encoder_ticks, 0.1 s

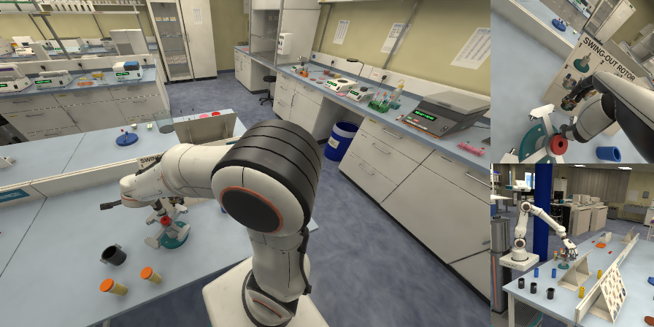R joints -33 3 125 -60 41 74, 531 215 146, 0 1 -100, 97 -23 0, 75, tips 21 23 177, 34 119 178, 9 119 178, -14 57 94, -31 56 85. Torso joints 537. Base. Camera 13 116 759, 63 -37 -68, -50 -86 0
1667,2077,3476,1368,2509,2888,75,21,23,177,34,119,178,9,119,178,-14,57,94,-31,56,85,537,0,0,2048

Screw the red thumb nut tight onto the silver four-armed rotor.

1672,2058,3500,1364,2501,2890,85,17,12,176,34,119,177,9,119,178,-14,57,93,-30,56,85,537,0,0,2048
